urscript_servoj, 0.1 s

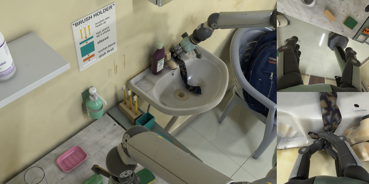R joints 84 56 -105 71 -40 -6 28, 713 -455 124, 52 0 -85, 18 98 11, 0, tips 0 -2 143, 23 -3 142, 0 15 150, -23 -1 144. L joints -19 133 9 109 -62 33 -142, 459 448 338, 0 0 -100, 0 -100 0, 126, tips 0 76 145, 23 -74 147, 0 -74 147, -23 -74 147. Torso joints 860. Base. Camera 233 755 1259, 34 -57 -75, -85 -53 1
servoj([1.4657, 0.9724, -1.8293, 1.2454, -0.6990, -0.1039, 0.4882]) # right
rq_move(255) # right
set_thumb([0.000, -0.002, 0.143]) # right
set_index([0.023, -0.003, 0.142]) # right
set_middle([0.000, 0.015, 0.150]) # right
set_ring([-0.023, -0.001, 0.144]) # right
servoj([-0.3234, 2.3169, 0.1627, 1.8982, -1.0766, 0.5771, -2.4763]) # left
rq_move(0) # left
set_thumb([0.000, 0.076, 0.145]) # left
set_index([0.023, -0.074, 0.147]) # left
set_middle([0.000, -0.074, 0.147]) # left
set_ring([-0.023, -0.074, 0.147]) # left
set_torso([0.860])
set_base([0.000, 0.000, 0.0000])

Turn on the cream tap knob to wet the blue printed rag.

servoj([1.4508, 0.9688, -1.8365, 1.2302, -0.6823, -0.1027, 0.4786]) # right
set_thumb([0.000, 0.008, 0.138]) # right
set_index([0.023, -0.003, 0.144]) # right
set_middle([0.000, -0.001, 0.143]) # right
set_ring([-0.023, -0.002, 0.143]) # right
servoj([-0.3274, 2.3205, 0.1665, 1.8960, -1.0761, 0.5792, -2.4741]) # left
set_base([0.000, 0.000, 0.0006])
